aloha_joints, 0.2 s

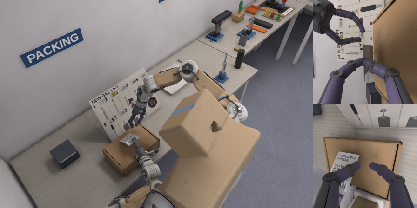R joints 108 17 -126 76 -37 27 -103, 506 -115 150, 9 40 -91, -9 -91 -41, 16, tips 0 -16 146, 0 17 147. L joints 42 8 -106 104 77 -48 17, 427 -29 154, 89 -40 -23, -24 2 -97, 0, tips 0 4 145, 0 -8 146. Torso joints 475. Base. Camera -166 434 1276, 45 -50 -74, -77 -64 -4
[0.729, 0.136, -1.857, 1.823, 1.345, -0.840, 0.300, 0.00, 0.000, 0.004, 0.145, 0.000, -0.008, 0.146, 1.877, 0.296, -2.205, 1.329, -0.638, 0.475, -1.804, 0.13, 0.000, -0.016, 0.146, 0.000, 0.017, 0.147, 0.475, 0.000, 0.000, 0.000]

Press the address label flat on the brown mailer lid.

[0.712, 0.130, -1.846, 1.817, 1.342, -0.826, 0.286, 0.00, 0.000, -0.010, 0.138, 0.000, 0.014, 0.134, 1.878, 0.296, -2.204, 1.328, -0.639, 0.476, -1.804, 0.13, 0.000, -0.017, 0.146, 0.000, 0.016, 0.147, 0.474, 0.000, 0.000, 0.000]
